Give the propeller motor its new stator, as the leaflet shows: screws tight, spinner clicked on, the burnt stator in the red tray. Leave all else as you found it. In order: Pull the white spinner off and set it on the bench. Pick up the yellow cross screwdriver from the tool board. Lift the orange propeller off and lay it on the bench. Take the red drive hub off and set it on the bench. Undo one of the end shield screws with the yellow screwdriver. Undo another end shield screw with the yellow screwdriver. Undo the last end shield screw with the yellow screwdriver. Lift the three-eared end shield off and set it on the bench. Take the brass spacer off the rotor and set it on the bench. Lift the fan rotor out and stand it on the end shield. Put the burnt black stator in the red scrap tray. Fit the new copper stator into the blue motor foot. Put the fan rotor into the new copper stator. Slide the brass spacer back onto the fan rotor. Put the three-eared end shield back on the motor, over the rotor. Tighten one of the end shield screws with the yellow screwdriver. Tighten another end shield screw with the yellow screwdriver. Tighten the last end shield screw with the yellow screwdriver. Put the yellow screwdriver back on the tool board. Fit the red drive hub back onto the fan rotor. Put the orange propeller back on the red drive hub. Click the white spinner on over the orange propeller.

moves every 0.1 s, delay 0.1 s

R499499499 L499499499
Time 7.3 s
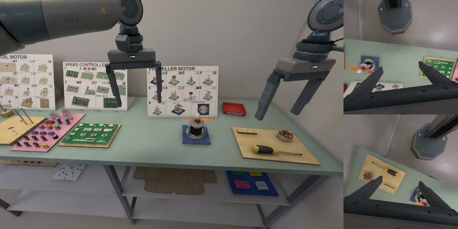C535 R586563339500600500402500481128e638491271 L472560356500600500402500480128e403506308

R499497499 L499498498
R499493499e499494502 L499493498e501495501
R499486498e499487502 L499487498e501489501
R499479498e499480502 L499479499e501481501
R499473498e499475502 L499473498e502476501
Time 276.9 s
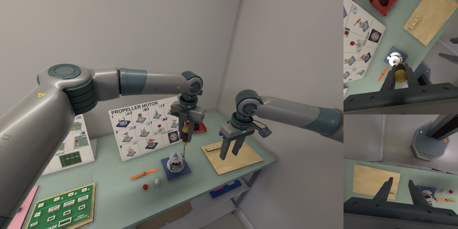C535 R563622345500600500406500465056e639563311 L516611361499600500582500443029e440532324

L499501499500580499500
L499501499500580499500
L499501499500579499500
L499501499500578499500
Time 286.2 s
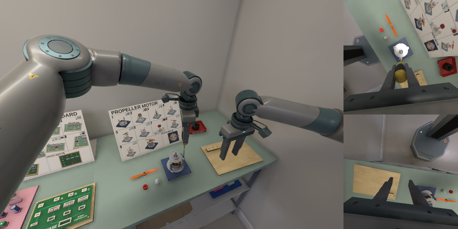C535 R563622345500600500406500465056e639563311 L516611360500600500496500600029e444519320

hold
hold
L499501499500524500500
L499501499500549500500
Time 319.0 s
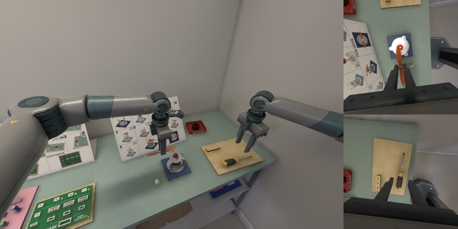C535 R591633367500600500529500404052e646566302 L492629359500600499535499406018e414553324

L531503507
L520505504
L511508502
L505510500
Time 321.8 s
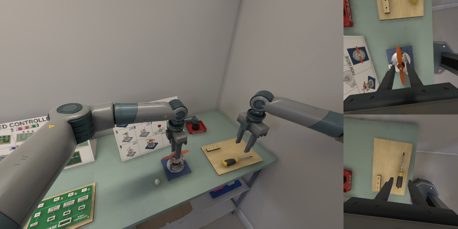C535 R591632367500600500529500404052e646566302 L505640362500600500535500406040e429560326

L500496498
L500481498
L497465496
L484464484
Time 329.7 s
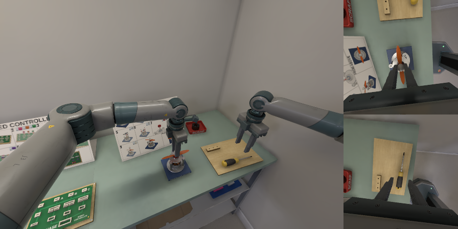C535 R591633367500600500529500404052e645566302 L506638362500600499535500406023e429560326

hold
hold
hold
L499498498
L499500498501500500519
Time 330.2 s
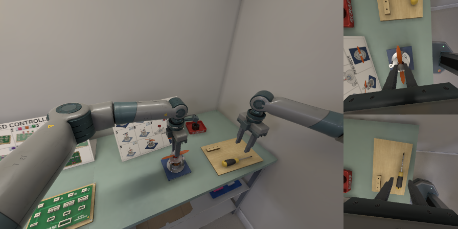C535 R591633367500600500529500404052e646566302 L506637362500600499535500406023e429559326

hold
L499501499
L499501499
L499498499
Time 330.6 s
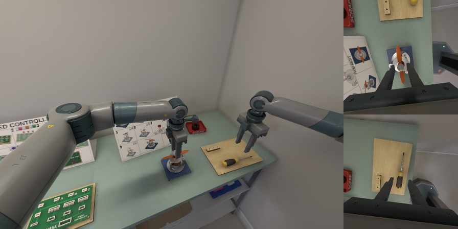C535 R591633367500600500529500404052e646566302 L506638362500600500535500406042e428560326

L499483499
Re499501501 L499466498e501478500
L498451496
L496445491
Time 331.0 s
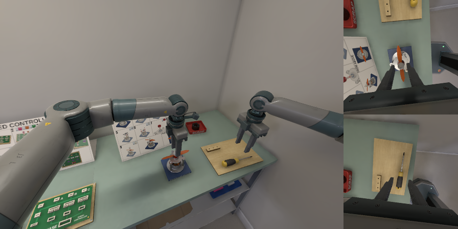C535 R591633367500600500529500404052e646566302 L506632362500600500535500406042e428557326

L488454477
L480467463
L472482450
L469491444
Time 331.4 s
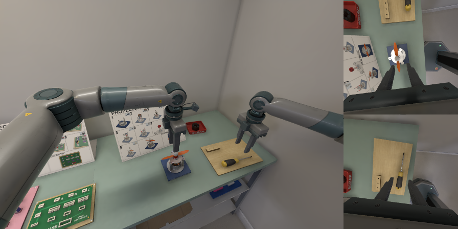C535 R591633367500600500529500404052e645566302 L502619355500600501535501406042e423548325

L468496441
L470498444
L478500458
L487500475
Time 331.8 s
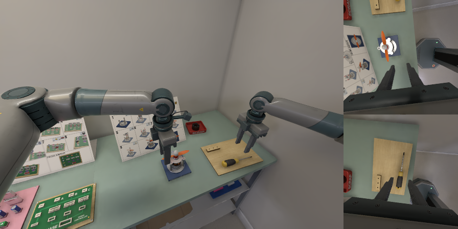C535 R591633367500600500529500404052e646566302 L492617338500600501535501406042e410545322

hold
hold
hold
hold
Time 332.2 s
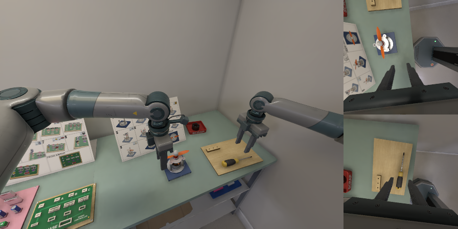C535 R591633367500600500529500404052e646566302 L490617334500600501535500406042e406545321

hold
hold
hold
hold
hold
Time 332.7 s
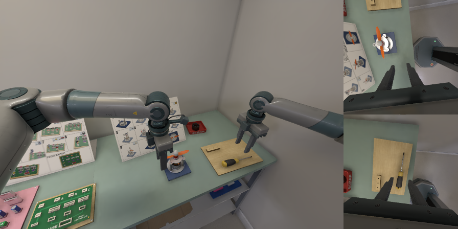C535 R591633367500600500529500404052e646566302 L490617334500600500535500406042e406545321

L499499499
hold
hold
hold
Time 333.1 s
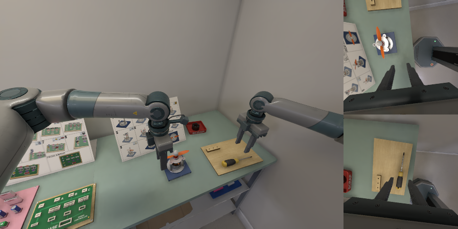C535 R591633367500600500529500404052e646566302 L490617334500600500535500406042e406545321

done
